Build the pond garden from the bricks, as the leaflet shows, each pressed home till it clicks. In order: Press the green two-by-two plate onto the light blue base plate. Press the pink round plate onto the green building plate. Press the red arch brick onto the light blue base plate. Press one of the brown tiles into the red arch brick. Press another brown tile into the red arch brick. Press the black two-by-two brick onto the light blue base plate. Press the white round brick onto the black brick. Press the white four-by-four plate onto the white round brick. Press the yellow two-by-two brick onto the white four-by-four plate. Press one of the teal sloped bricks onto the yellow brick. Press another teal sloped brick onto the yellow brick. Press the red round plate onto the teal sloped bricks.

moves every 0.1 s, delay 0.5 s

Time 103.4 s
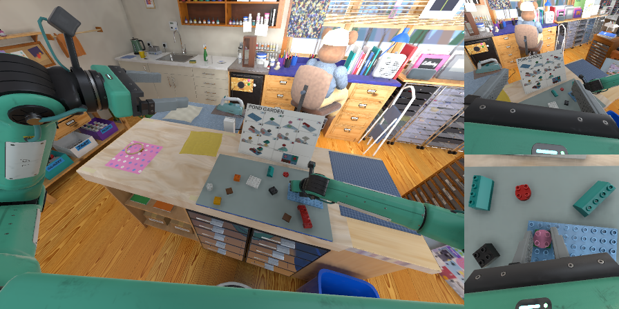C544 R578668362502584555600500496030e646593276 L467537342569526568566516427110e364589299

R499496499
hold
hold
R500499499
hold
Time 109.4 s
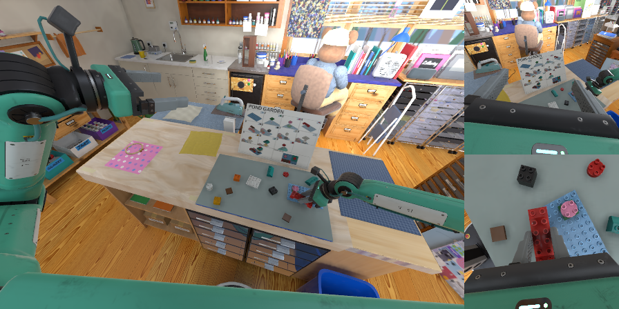C544 R577661343460588526555500583030e656575264 L467537342569526568566516427110e364589298

R500501500
hold
hold
hold
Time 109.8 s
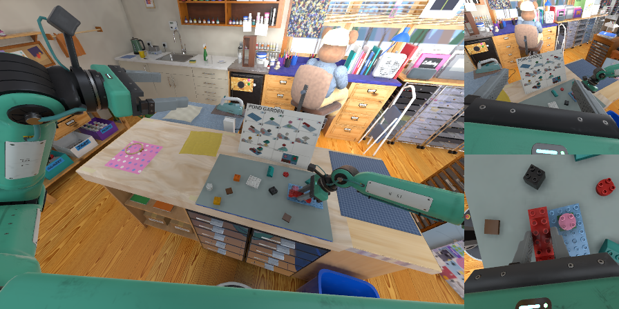C544 R576663347455588515533501594030e653577270 L467537342569526568566516427110e364589298

R500504498
R500508498
R500508498
R500505499
R500504500
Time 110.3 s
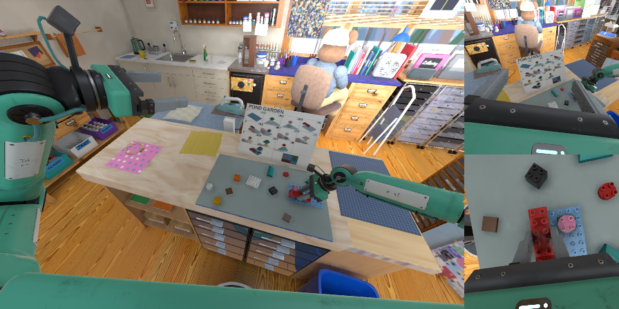C544 R577664348454588514530500595030e653578271 L466537342569526568566516427110e364589298

R500506499
R499506499
R499507499
hold
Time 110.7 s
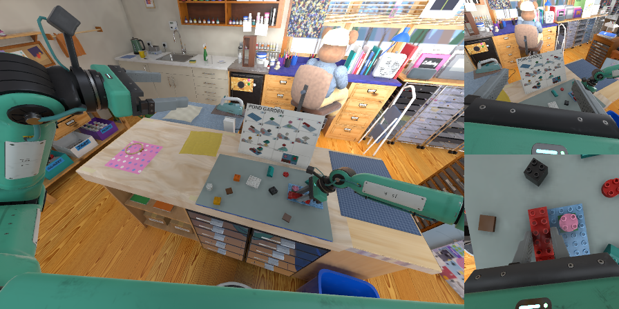C544 R577667347454588514530500595030e652579271 L466537342569526568566516427110e364589298

hold
R500501499
R500497499
R500496499
